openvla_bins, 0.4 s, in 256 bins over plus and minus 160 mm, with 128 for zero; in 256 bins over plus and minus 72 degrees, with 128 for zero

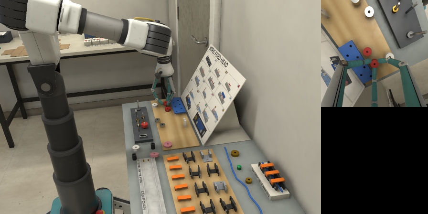R 26 -23 1455, 5 87 48, -63 -35 70, 21, tips 0 -17 199, 15 9 199, -15 8 199. Camera 715, -5 -87 -49

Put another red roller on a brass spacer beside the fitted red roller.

97 135 77 128 124 126 9 128 128 128 128 128 128 128 128 128
